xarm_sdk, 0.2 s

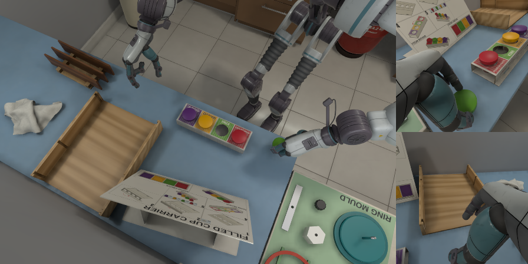R 690 -253 950, 10 38 -92, 96 -27 0, 46, tips 21 12 153, 21 103 155, 9 54 93. L 506 269 845, -7 -36 -93, -97 23 -1, 30, tips 22 -22 153, 22 -92 154, 9 -54 85. Camera 957 284 1735, -28 -29 -92, -69 72 -1
right.set_servo_cartesian([690.2, -252.6, 950.1, -179.8, -23.0, 74.5])
right.set_gripper_position(329)
right.move_thumb(21.3, 12.4, 152.8)
right.move_index(21.4, 103.4, 154.7)
right.move_middle(8.5, 54.3, 92.6)
left.set_servo_cartesian([505.7, 269.4, 845.2, -179.3, -21.6, -103.4])
left.set_gripper_position(218)
left.move_thumb(21.6, -22.1, 152.7)
left.move_index(21.7, -92.1, 154.3)
left.move_middle(8.7, -54.0, 85.4)

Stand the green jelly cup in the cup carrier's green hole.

right.set_servo_cartesian([690.2, -252.5, 950.1, -179.8, -23.0, 74.5])
right.set_gripper_position(332)
right.move_thumb(21.3, 12.5, 152.9)
right.move_middle(8.5, 54.2, 92.1)
left.set_servo_cartesian([505.7, 269.3, 844.9, -179.3, -21.6, -103.4])
left.set_gripper_position(113)
left.move_thumb(21.6, -33.7, 151.0)
left.move_index(22.7, -80.7, 152.5)
left.move_middle(8.7, -54.0, 82.1)
